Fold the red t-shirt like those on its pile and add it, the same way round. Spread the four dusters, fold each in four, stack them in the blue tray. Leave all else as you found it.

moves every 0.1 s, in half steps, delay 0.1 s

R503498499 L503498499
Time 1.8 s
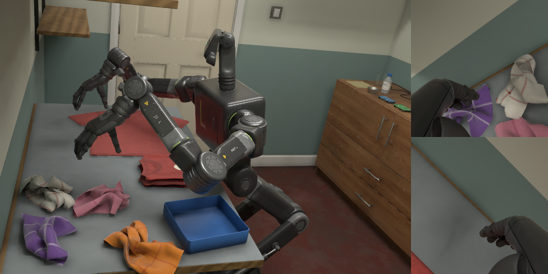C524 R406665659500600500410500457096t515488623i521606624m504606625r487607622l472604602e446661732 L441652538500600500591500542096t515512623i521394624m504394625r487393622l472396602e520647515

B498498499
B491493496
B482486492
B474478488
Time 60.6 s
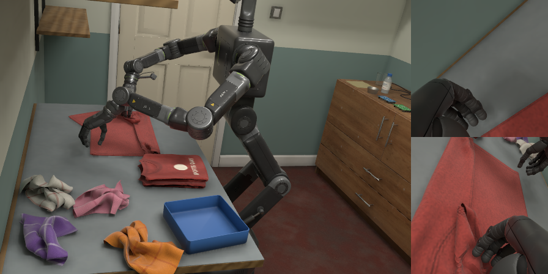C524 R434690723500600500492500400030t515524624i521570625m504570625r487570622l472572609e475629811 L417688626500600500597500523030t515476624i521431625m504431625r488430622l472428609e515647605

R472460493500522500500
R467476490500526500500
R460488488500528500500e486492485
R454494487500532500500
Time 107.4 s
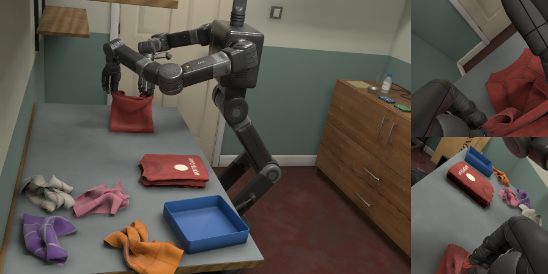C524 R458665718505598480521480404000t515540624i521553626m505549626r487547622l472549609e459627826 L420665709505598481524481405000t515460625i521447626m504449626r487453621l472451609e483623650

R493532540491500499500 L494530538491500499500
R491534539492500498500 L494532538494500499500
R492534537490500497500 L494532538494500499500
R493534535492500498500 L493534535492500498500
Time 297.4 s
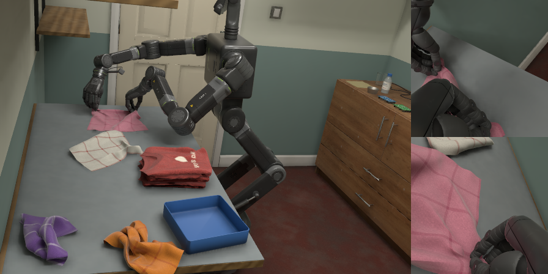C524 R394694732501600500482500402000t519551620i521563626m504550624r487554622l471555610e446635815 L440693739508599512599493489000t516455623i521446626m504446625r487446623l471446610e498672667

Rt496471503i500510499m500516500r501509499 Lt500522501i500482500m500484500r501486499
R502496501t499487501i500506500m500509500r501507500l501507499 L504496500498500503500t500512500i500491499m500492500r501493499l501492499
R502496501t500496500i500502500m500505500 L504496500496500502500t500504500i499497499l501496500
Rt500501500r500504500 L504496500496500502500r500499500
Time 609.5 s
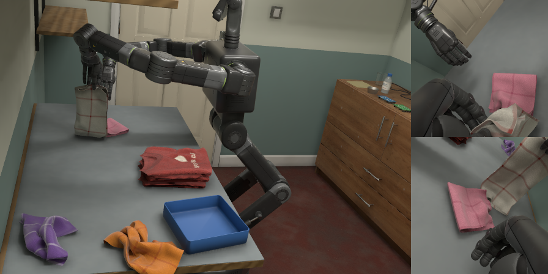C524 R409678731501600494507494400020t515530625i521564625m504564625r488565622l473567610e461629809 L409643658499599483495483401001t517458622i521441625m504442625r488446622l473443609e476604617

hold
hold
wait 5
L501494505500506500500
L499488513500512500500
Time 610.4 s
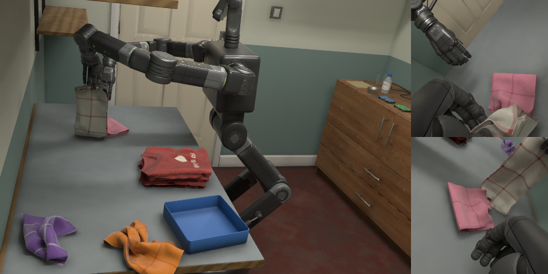C524 R409678731500600494507494400020t515530625i521564625m504564625r488565622l473567610e461629809 L409643658499599483494483402001t517458622i521441625m504442625r488446622l473443609e476604617

L498484520498516499500
L498484522497520501500
L500484523497522501500
L504484525497522501500
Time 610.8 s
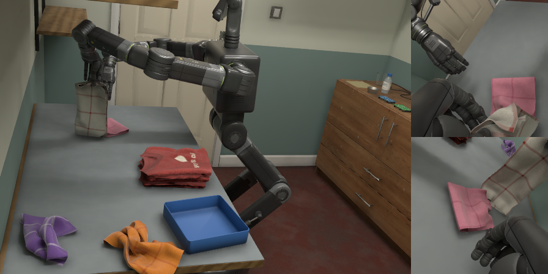C524 R409678731501600494507494400020t515530625i521564625m504564625r488565622l473567610e461629809 L408640663497598482481482403001t517458622i521441625m504442625r488446622l473443609e473602625

L507486527497524501500
L509488528497526501500
L511490528497526501500
L515492530497526501500
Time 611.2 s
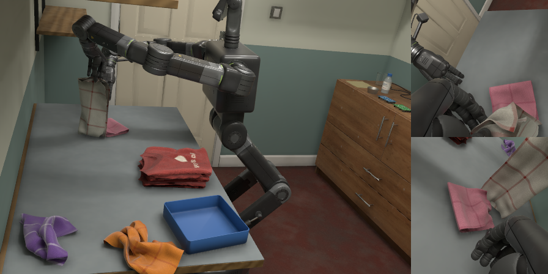C524 R409678731501600494507494400020t515530625i521564625m504564625r488565622l473567610e461629809 L409638669493598481465480409001t517458622i521441625m504442625r488446622l473443609e471601634

L519494527499526502500e497490521
L521496527499526502500
L526498527500524500500
L530502527500524500500
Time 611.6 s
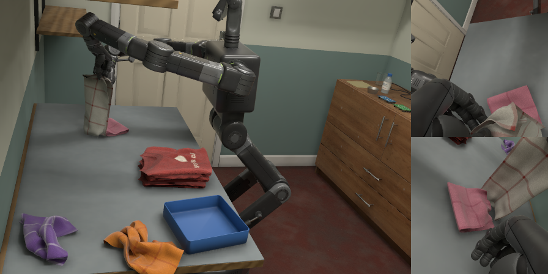C524 R409678731500600494507494400020t515530625i521564625m504564625r488565622l473567610e461629809 L412637675489598482449479417001t517458622i521441625m504442625r488446622l473443609e471599636

L536504526500522500500
L537504524500520500500
L538504522501518498500
L531502518501514498500
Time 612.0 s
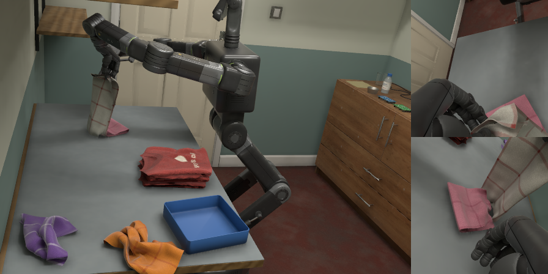C524 R409678731501600494507494400020t515530625i521564625m504564625r488565622l473567610e461629809 L418639680487598484438479424001t517458622i521441625m504442625r488446622l473443609e471600634

L522500510500508500500
L510498503500504500500
hold
hold
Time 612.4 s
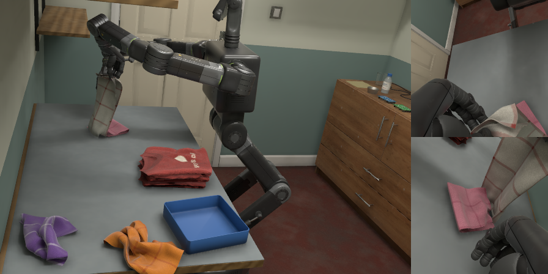C524 R409678731501600494507494400020t515530625i521564625m504564625r488565622l473567610e461629809 L421639682486598484434479428001t517458622i521441625m504442625r488446622l473443609e471601633

hold
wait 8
L510500506
L518504513502502501500
L522506518503502499500e501500494
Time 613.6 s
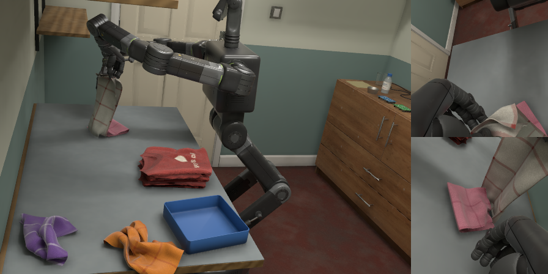C524 R409678731501600494507494400020t515530625i521564625m504564625r488565622l473567610e461629809 L422639683486598484434479428001t517458622i521441625m504442624r488446622l473443609e471601632

L522508518503502499500
L523510520503502499500
L524514521504502498500
L526516522504504498500
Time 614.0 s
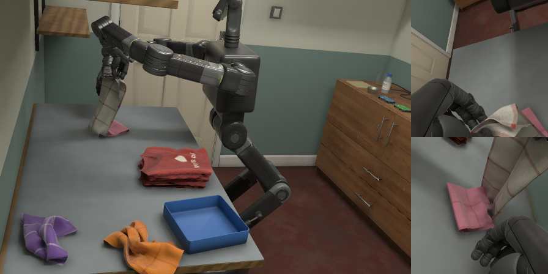C524 R409678731500600494507494400020t515530625i521564625m504564625r488565622l473567610e461629809 L426642687487598486433481429001t517458622i521441625m504442624r488446622l473443609e471602631

L528518523
L527520525501502498500
L529522526502502497500
L529526526504502498500
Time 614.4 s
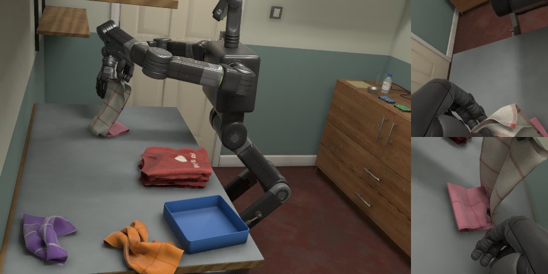C524 R409678731501600494507494400020t515530625i521564625m504564625r488565622l473567610e461629809 L430645691488598488431483429001t517458622i521441625m504442624r488446622l473443609e471605630

L526528522504502498500
L520532517504502498500
L513534510504502498500e496520502
L507538504504500498500e498518499
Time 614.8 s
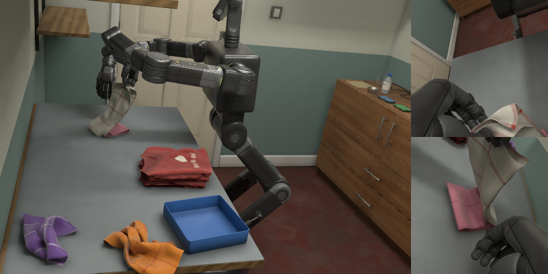C524 R409678731501600494507494400020t515530625i521564625m504564625r488565622l473567610e461629809 L435651696490599490430485430001t517458622i521441625m504442624r488446622l473443609e471609630

L503540499504500498500
L501538498504500498500
L499534497504500498500
L497528494
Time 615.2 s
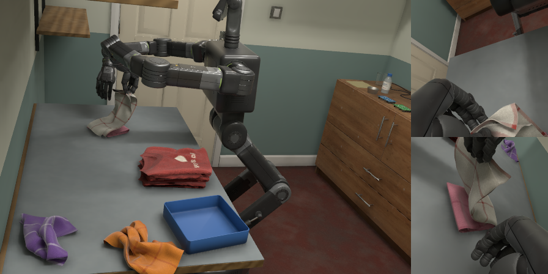C524 R409678731501600494507494400020t515530625i521564625m504564625r488565622l473567610e461629809 L436660697491599492429488430001t517458622i521441625m504442624r488446622l473443609e470613629

L493522489
L489516484500500500500
L486510480
L492504486
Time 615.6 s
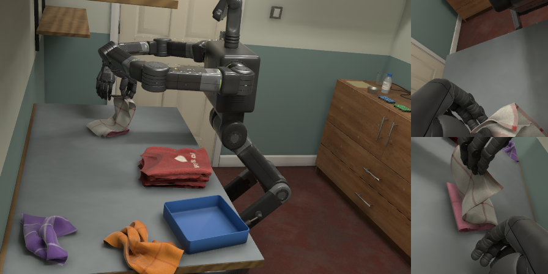C524 R409678731500600494507494400020t515530625i521564625m504564625r488565622l473567610e461629809 L433665695492599493429490430001t517458622i521441625m504442624r488446622l473443609e470617629

hold
hold
hold
L495498492499500502500
L487500483
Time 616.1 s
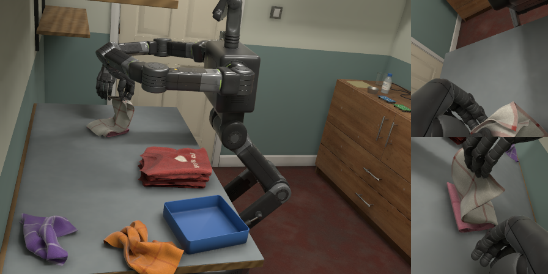C524 R409678731500600494507494400020t515530625i521564625m504564625r488565622l473567610e461629809 L432666694492599493429490430001t517458622i521441625m504442624r488446622l473443609e471617629

L481502477496498502500
L479504476496498502500
L479506476496498502500
L479508473496498502500e499496506
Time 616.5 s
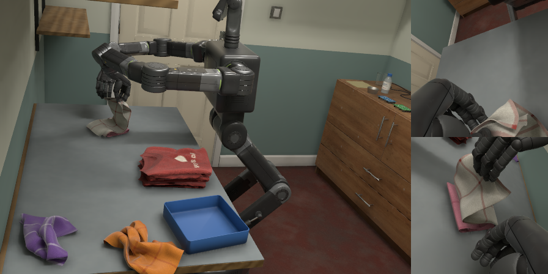C524 R409678731501600494507494400020t515530625i521564625m504564625r488565622l473567610e461629809 L427667689491599491430487429001t517458622i521441625m504442624r488446622l473443609e470617630

L477512472498498503500e499496506
L475516471498498503500
L475522471
L477524472499498502500
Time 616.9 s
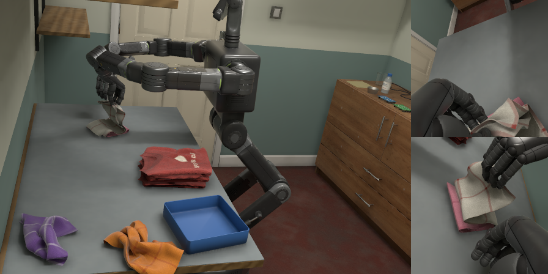C524 R410678731500600494507494400020t515530625i521564625m504564625r488565622l473567610e461629809 L422671684490599489432485429001t517458622i521441625m504442624r488446622l473443609e470618631

L478526475498498503500
L481528477498498503500
L484530479498498503500
L486530480
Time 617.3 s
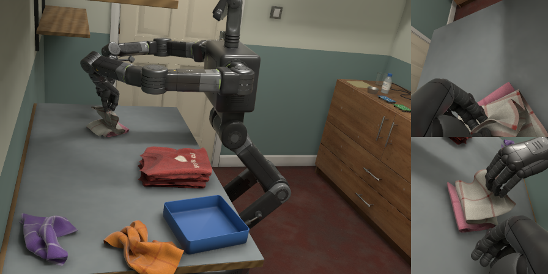C524 R409678731501600494507494400020t515530625i521564625m504564625r488565622l473567610e461629809 L417677679488599488433483428001t517458622i521441625m504442624r488446622l473443609e470621632

L489530484499498502500
L491528488
L495526492
L497522494
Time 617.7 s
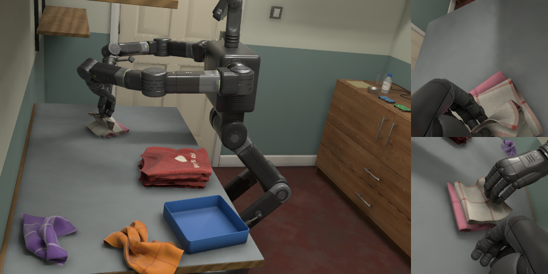C524 R409678731500600494507494400020t515530625i521564625m504564625r488565622l473567610e461629809 L415683677488598487434483427001t517458622i521441625m504442624r488446622l473443609e470624634

L499512495
hold
hold
hold
L504502500501500498500
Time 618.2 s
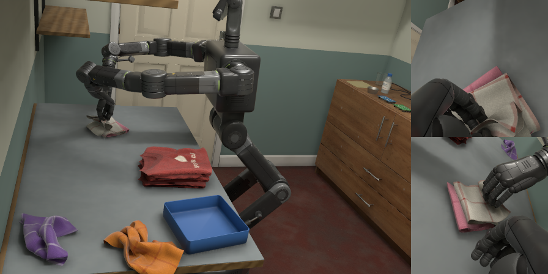C524 R409678731500600494507494400020t515530625i521564625m504564625r488565622l473567610e461629809 L414685676488598487434482427001t517458622i521441625m504442624r488446622l473443609e470625635

L504508500
L506512501502500497500
L506512501504500498500
L508514502505500496500
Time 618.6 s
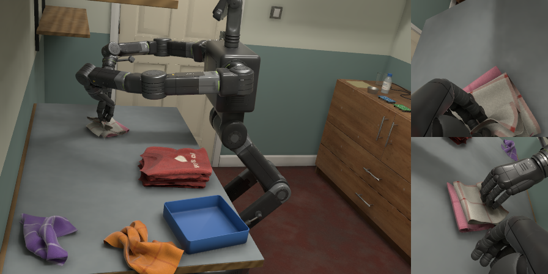C524 R409678731501600494507494400020t515530625i521564625m504564625r488565622l473567610e461629809 L415687677490599488433484427001t517458622i521441625m504442624r488446622l473443609e470626636

L510514503505500496500
L512512507505500496500
L513510510505500496500
L513506510505500496500
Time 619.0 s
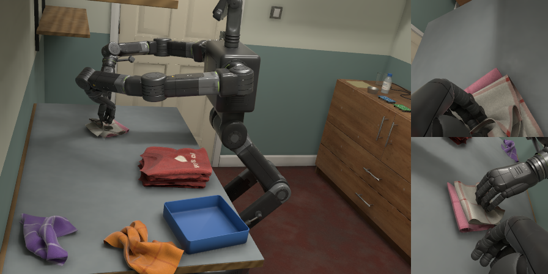C524 R409678731501600494507494400020t515530625i521564625m504564625r488565622l473567610e461629809 L417690678493599492433489426001t517457622i521441625m504442624r488446622l473443609e470629637

L513502510
L514500508504500498500
L512500507504500498500
L510500503
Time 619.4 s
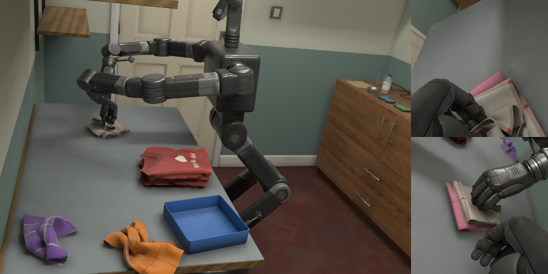C524 R409678731501600494507494400020t515530625i521564625m504564625r488565622l473567610e461629809 L419691680495600494433492426001t517457622i521441625m504442624r488446622l473443609e470631636

hold
hold
hold
L501496498
L499492497
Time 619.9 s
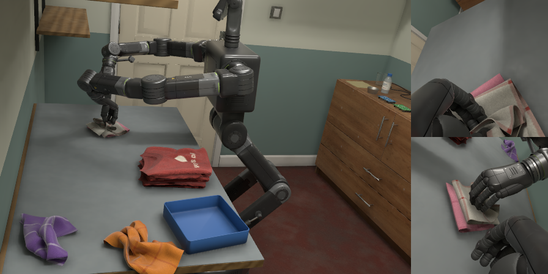C524 R409678731501600494507494400020t515530625i521564625m504564625r488565622l473567610e461629809 L419691681495600494433493426001t517457622i521441625m504442624r488446622l473443609e470631636

L497486494499500502500e496484502
L496482491498500503500
L493480489495500504500
L491482488495500504500
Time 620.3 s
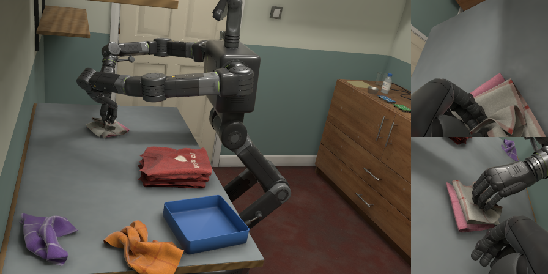C524 R409678731501600494507494400020t515530625i521564625m504564625r488565622l473567610e461629809 L418689679494600493433491426001t517457622i521441625m504442624r488446622l473443609e470628636

L488486486495500504500
L485488482
L486490480498498503500
L490494482
